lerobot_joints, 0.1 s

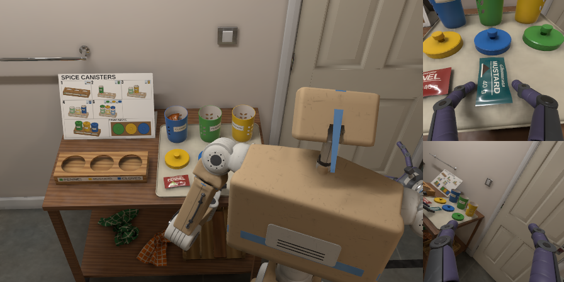R joints -19 48 8 141 -28 -3 120, 357 -180 374, 66 75 -7, 70 -57 43, 126, tips 0 -74 146, 0 74 147. L joints -30 15 -2 102 16 -25 112, 324 425 19, 74 27 -62, 35 -94 0, 67, tips 0 42 146, 0 -42 147. Torso joints 599. Base. Camera -818 -2 1457, 67 25 -70, 36 -93 1
{"right_j1.pos": -18.9, "right_j2.pos": 47.9, "right_j3.pos": 7.8, "right_j4.pos": 141.3, "right_j5.pos": -28.4, "right_j6.pos": -2.7, "right_j7.pos": 119.6, "right_grip.pos": 100, "right_thumb_x.pos": 0.0, "right_thumb_y.pos": -74.4, "right_thumb_z.pos": 146.1, "right_index_x.pos": 0.0, "right_index_y.pos": 73.6, "right_index_z.pos": 146.7, "left_j1.pos": -29.7, "left_j2.pos": 15.4, "left_j3.pos": -1.6, "left_j4.pos": 101.5, "left_j5.pos": 15.7, "left_j6.pos": -24.7, "left_j7.pos": 112.5, "left_grip.pos": 53, "left_thumb_x.pos": 0.0, "left_thumb_y.pos": 41.9, "left_thumb_z.pos": 146.1, "left_index_x.pos": 0.0, "left_index_y.pos": -41.8, "left_index_z.pos": 146.6, "t1.pos": 599.1, "forward.pos": 0.0, "left.pos": 0.0, "turn_left.pos": 0.0}

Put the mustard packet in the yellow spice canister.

{"right_j1.pos": -18.8, "right_j2.pos": 47.8, "right_j3.pos": 7.7, "right_j4.pos": 141.3, "right_j5.pos": -28.4, "right_j6.pos": -2.7, "right_j7.pos": 119.5, "right_grip.pos": 100, "right_thumb_x.pos": 0.0, "right_thumb_y.pos": -74.4, "right_thumb_z.pos": 146.1, "right_index_x.pos": 0.0, "right_index_y.pos": 73.6, "right_index_z.pos": 146.8, "left_j1.pos": -29.4, "left_j2.pos": 15.4, "left_j3.pos": -1.6, "left_j4.pos": 100.5, "left_j5.pos": 15.4, "left_j6.pos": -24.1, "left_j7.pos": 112.7, "left_grip.pos": 37, "left_thumb_x.pos": 0.0, "left_thumb_y.pos": 29.9, "left_thumb_z.pos": 146.1, "left_index_x.pos": 0.0, "left_index_y.pos": -29.8, "left_index_z.pos": 146.6, "t1.pos": 599.1, "forward.pos": 0.0, "left.pos": 0.0, "turn_left.pos": 0.0}
